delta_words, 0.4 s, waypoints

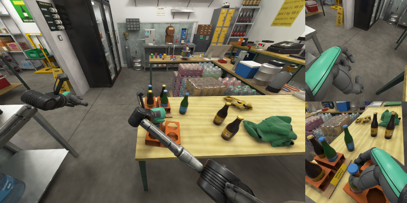R 22 420 437, -10 72 68, 99 -1 16, 23, tips 14 27 124, 22 64 126, 6 66 124, -11 43 56, -22 42 51. L -370 344 444, 41 76 50, 77 0 -64, 25, tips 17 -19 106, 17 -75 107, 6 -44 74, -10 -40 66, -21 -39 59. Base. Camera 593, 0 61 79, 100 0 0

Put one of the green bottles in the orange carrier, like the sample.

R down 1 near 1 tipaway 0 open 1t500499500i500501500m500501500r500499500l501499500 L right 0 open 1t499501500i500499500m500500500r500500500l501500499 B500500500
